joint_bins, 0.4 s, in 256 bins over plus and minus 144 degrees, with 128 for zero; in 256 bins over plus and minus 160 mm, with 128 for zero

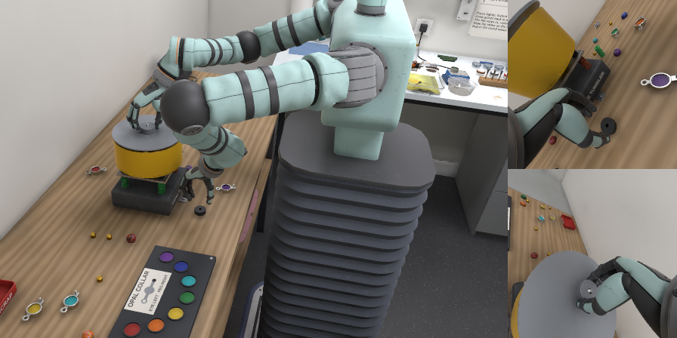R joints 63 13 -52 85 63 -89 62, 497 95 216, 0 0 -100, 82 58 0, 29, tips 13 18 105, 18 59 105, 3 59 105. L joints 79 47 -121 121 33 -63 128, 349 137 52, -12 4 -99, -94 31 12, 40, tips 12 -13 105, 17 -66 105, 3 -65 105. Torso joints 342. Base. Camera 99 1081 822, 10 -82 -57, -98 -17 7

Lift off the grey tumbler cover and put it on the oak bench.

131 129 130 130 133 123 131 44 128 128 128 128 128 128 128 128 128 130 129 128 130 130 128 128 130 128 128 128 128 128 128 128 128 128 129 128 128 128
